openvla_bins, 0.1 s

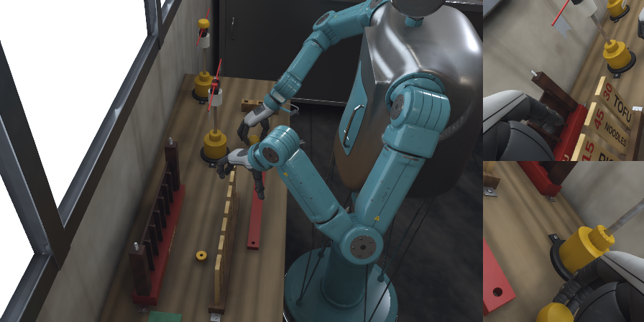R 43 -73 1605, -4 74 68, -97 14 -21, 34, tips 15 21 124, 21 70 126, 3 70 125. L 3 56 1177, -4 74 68, 76 46 -46, 96, tips 15 12 123, 21 -106 124, 4 -106 125. Base. Camera 1065, 4 -74 -68

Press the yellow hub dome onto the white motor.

124 120 117 128 129 129 50 128 128 128 128 128 128 128 128 128 128 128 128 128 128 128 255 128 128 128 128 128 128 128 128 128 128 128 128
